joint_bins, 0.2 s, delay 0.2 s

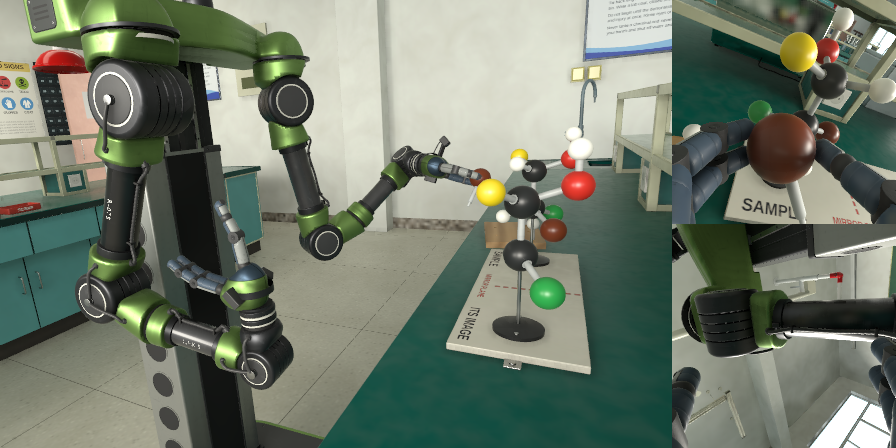R joints -3 -30 110 0 103 0, 154 -217 1023, -68 -3 73, -73 -3 -69, 126, tips 0 -75 146, 12 74 147, -12 74 147. L joints 48 4 125 93 -93 61, 528 384 1034, 96 -15 -24, -8 -95 29, 44, tips 0 30 144, 12 -31 147, -12 -31 146. Torso joints 510. Base. Camera 660 -743 1197, -42 88 -23, 91 42 -7

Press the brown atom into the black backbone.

128 128 128 128 128 128 255 128 128 128 128 128 128 128 128 128 106 119 135 120 145 152 59 128 128 128 128 128 128 128 128 128 128 128 128 128
